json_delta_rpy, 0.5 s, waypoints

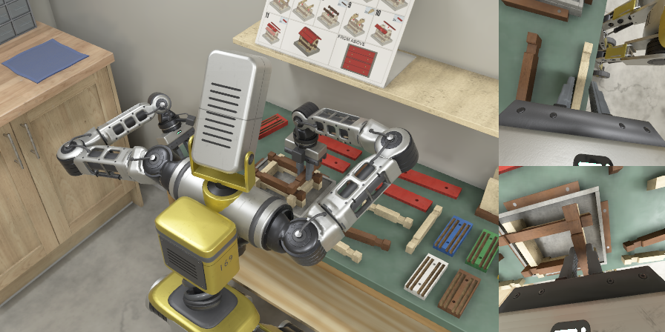R 361 -18 99, 0 0 -100, 0 -100 0, 17. L 238 326 59, -1 -47 -88, -100 1 0, 28. Base. Camera -650 -665 1198, 57 48 -66, 62 -79 -4

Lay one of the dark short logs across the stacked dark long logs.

{"right": {"position": {"x": 0.0, "y": 0.2, "z": -17.5}, "grip": 0.00}}
